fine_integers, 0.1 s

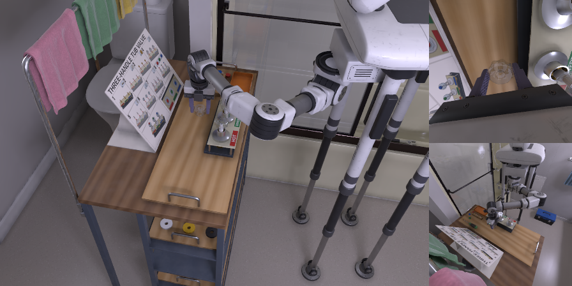R 694 -48 86, 0 0 -100, -99 11 0, 50. Camera 663 1103 1096, -2 -69 -72, -100 1 2
69414,-4845,8631,20936,-23398,-32,5023

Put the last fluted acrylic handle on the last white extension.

68993,-5086,9547,18488,-25366,-29,4439
